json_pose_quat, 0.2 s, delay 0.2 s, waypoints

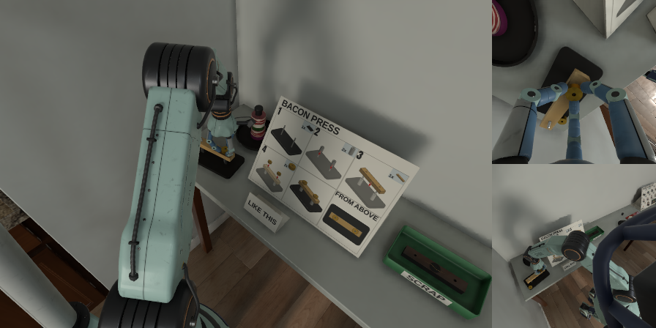R 527 179 84, 0 0 -100, -99 11 0, 24, tips 0 -20 147, 18 10 147, -17 10 147. Base. Camera -71 -189 811, 59 29 -76, 43 -90 -1
{"arm": {"position": [0.527, 0.179, 0.084], "rotation": [0.000, -0.666, 0.746, -0.002], "gripper": 0.024, "thumb": [0.000, -0.020, 0.147], "index": [0.018, 0.010, 0.147], "middle": [-0.017, 0.010, 0.147]}, "base": [0.000, 0.000, 0.000]}

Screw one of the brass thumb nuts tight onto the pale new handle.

{"arm": {"position": [0.526, 0.178, 0.083], "rotation": [0.000, -0.254, 0.967, -0.002], "gripper": 0.008, "thumb": [0.000, -0.007, 0.142], "index": [0.003, 0.002, 0.140], "middle": [-0.005, 0.002, 0.140]}}
